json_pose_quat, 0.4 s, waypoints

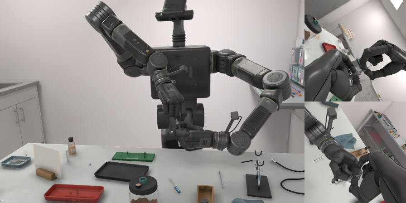R 447 -36 194, 2 4 -100, 91 42 4, 0, tips 18 36 106, 21 54 108, 6 45 62, -10 43 56, -22 42 51. L 436 -40 176, -65 -73 21, -74 67 2, 0, tips 18 -36 106, 19 -55 108, 7 -45 62, -11 -43 55, -23 -42 51. Base. Camera 1378 -71 502, -97 -5 -24, -4 100 -4
{"right": {"position": [0.447, -0.036, 0.194], "rotation": [0.001, -0.538, -0.843, -0.023], "gripper": 0.000, "thumb": [0.018, 0.036, 0.106], "index": [0.021, 0.054, 0.108], "middle": [0.006, 0.045, 0.062], "ring": [-0.010, 0.043, 0.056], "little": [-0.022, 0.042, 0.051]}, "left": {"position": [0.436, -0.040, 0.176], "rotation": [0.714, 0.264, -0.569, 0.311], "gripper": 0.000, "thumb": [0.018, -0.036, 0.106], "index": [0.019, -0.055, 0.108], "middle": [0.007, -0.045, 0.062], "ring": [-0.011, -0.043, 0.055], "little": [-0.023, -0.042, 0.051]}, "base": [0.000, 0.000, 0.000]}

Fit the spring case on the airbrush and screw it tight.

{"right": {"position": [0.446, -0.036, 0.195], "rotation": [-0.006, -0.755, -0.655, -0.013], "thumb": [0.018, 0.042, 0.103], "index": [0.021, 0.046, 0.103], "ring": [-0.010, 0.042, 0.056], "little": [-0.021, 0.041, 0.051]}, "left": {"rotation": [0.714, 0.264, -0.569, 0.312], "thumb": [0.019, -0.055, 0.095], "index": [0.024, -0.035, 0.090], "ring": [-0.010, -0.044, 0.056], "little": [-0.022, -0.042, 0.050]}, "base": [0.000, 0.000, 0.001]}
